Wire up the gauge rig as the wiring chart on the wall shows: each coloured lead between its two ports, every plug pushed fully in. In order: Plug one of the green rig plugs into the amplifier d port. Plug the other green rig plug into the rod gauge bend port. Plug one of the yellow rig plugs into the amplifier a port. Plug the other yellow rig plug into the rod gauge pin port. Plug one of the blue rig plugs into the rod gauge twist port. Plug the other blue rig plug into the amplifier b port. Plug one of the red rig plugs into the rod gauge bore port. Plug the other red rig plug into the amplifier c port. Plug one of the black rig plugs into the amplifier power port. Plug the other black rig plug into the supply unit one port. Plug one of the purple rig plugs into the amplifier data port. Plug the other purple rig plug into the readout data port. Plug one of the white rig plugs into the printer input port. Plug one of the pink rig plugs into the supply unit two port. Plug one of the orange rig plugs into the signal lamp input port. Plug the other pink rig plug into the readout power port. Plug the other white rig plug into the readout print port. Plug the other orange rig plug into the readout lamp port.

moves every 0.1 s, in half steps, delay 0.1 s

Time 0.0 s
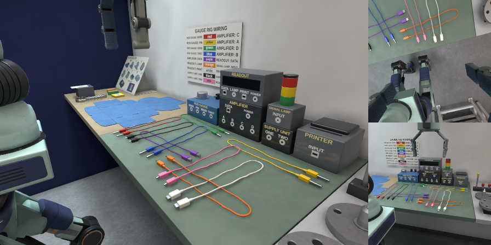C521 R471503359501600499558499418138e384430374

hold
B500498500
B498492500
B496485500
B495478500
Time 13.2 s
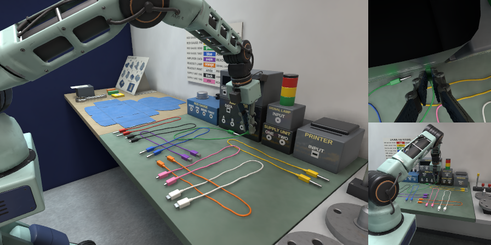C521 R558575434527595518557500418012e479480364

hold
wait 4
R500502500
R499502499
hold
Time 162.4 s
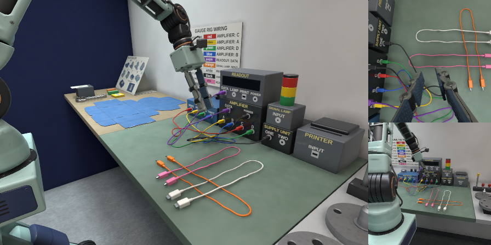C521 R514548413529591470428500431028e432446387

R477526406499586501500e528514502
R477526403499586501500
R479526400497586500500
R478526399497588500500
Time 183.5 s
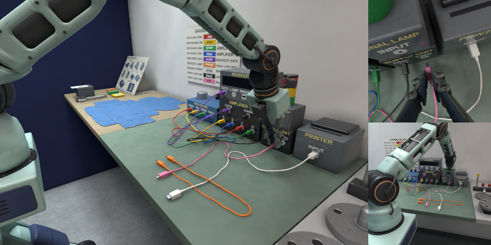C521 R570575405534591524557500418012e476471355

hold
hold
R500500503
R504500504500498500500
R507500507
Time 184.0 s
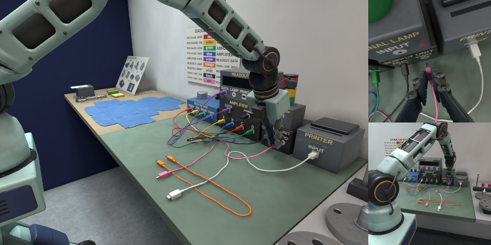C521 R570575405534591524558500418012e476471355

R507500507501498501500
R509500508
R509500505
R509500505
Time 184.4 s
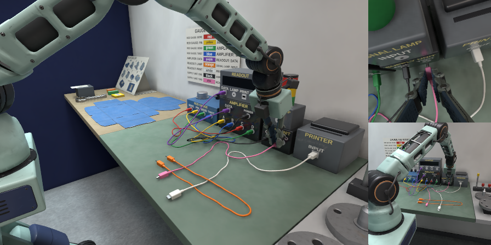C521 R572575407533591525558501419012e477474356

R510498507500500497500
R509500508
R511500508
R513500510
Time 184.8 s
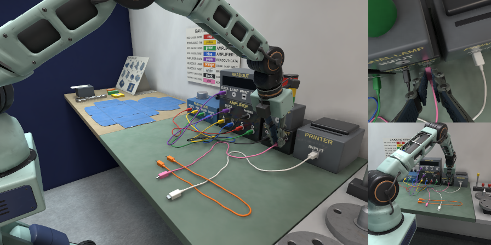C521 R573575407533591524558500419012e478475357

R514500511
R516500512
R516500512501500499500
R517500514
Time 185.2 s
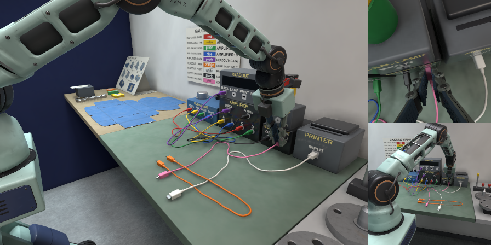C521 R574575408533592524559500419012e479477358

R522500518
R501504501500500500500
R501502501503500497500
hold
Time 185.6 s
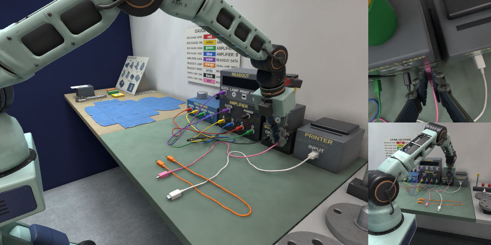C521 R574575408533591524558500419012e479476358

hold
hold
hold
R500500503501500496500
R499500501
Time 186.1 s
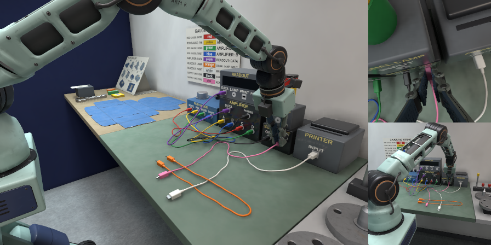C521 R574575408533591524558500419012e478476358

hold
hold
R500500500501500501516
hold
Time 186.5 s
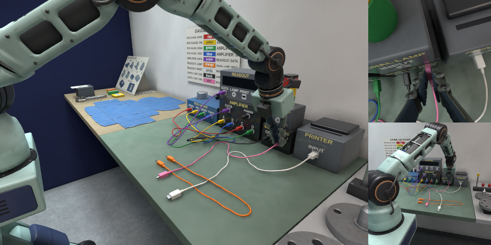C521 R574575408534591524558500419012e478475357

hold
hold
R494494494
R486484489
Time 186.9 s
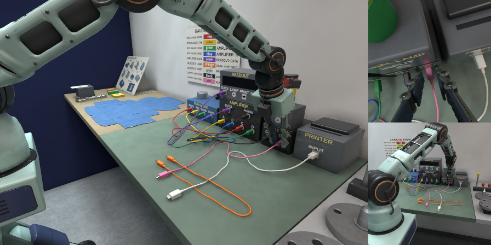C521 R574575408534591525558501419028e478476357

R474472484500498500500
R467466479
R457468478500492500500
R444472480500480500500
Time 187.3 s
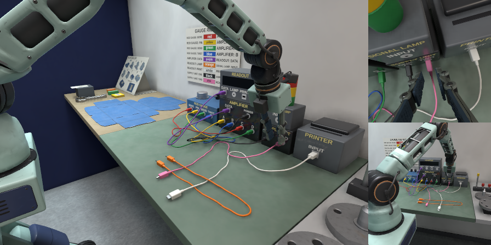C521 R568569404534591525559500420028e472466352

R435478484500466500500
R428484492500456500500
R422490495501448501500
R418492496501444501500
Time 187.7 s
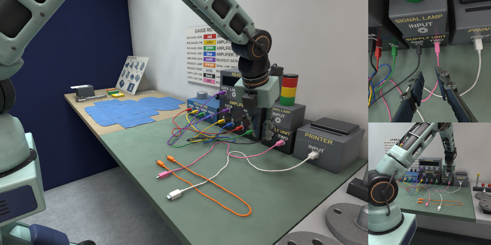C521 R553565402527591533579499438028e467460340

R415492496501442501500
R411490498501440501500
R407490496501436501500
R404490496501434501500
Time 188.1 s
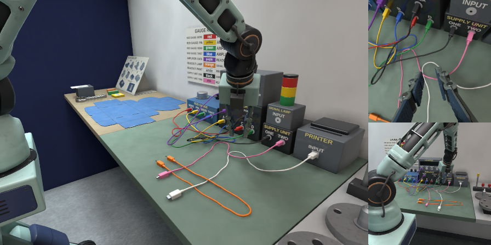C521 R534563401510591541597500477028e463458328

R400490498501432501500
R395490499501430501500
R394498498501430501500
R394510498500430503500
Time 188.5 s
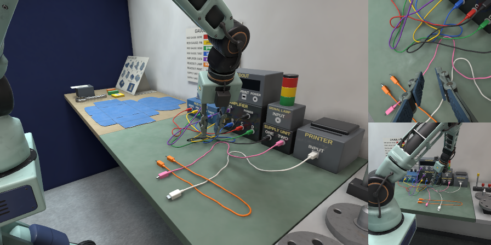C521 R512562400489591541596499527028e460458321

R404526499500438503500
R419542500501452501500e520524491
R441546498501466501500e521526492
R462538499499480501500e518520498
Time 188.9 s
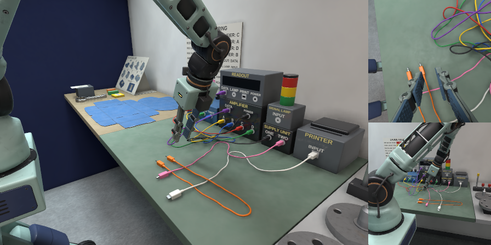C521 R493568400473590533577500563028e463462319

R480524500499490501500e511512503
R493510502500496500500
hold
hold
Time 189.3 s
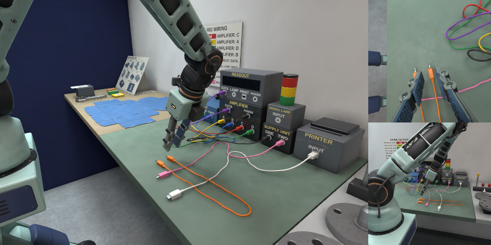C521 R489573400471590531573500569028e465464319

R500510500499502499500
R497524500496504496500
R496538502496506496500
R497546503496506496500
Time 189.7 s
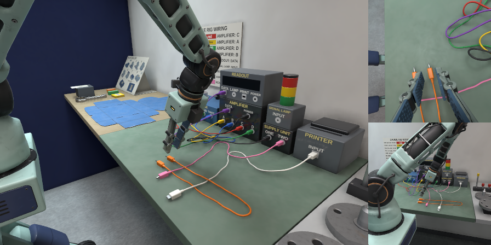C521 R489576400473592530574500567028e466464321

R499540501
R499528501
R499514499
hold
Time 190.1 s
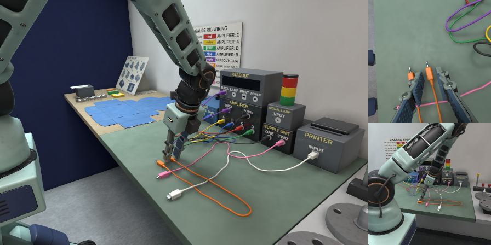C521 R489584401474592529575500566028e468466323

hold
R500500500499500499472
hold
hold
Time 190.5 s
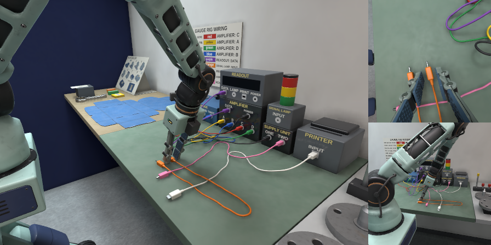C521 R488584401475593528575500566024e468465323

hold
hold
hold
R500496500
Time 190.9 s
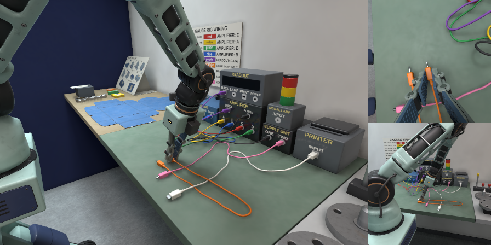C521 R488584401475593528575500566012e468465323

R501484499
R501470499
R500462500
R499466501
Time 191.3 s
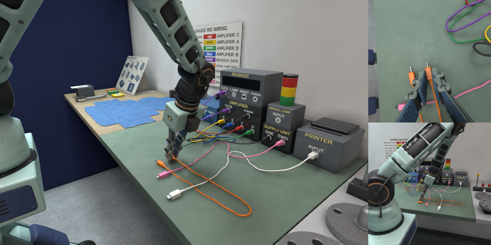C521 R489580400475593528575500566012e465462322

R500480500
hold
hold
hold
